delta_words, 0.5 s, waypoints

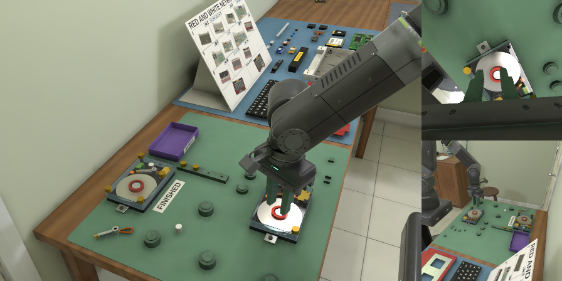R 126 540 523, 0 100 0, -65 0 76, 25. Base. Camera 616, -1 59 81, 100 2 0

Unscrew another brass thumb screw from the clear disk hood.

R right 32 down 27 near 33 cw 30 B500500500
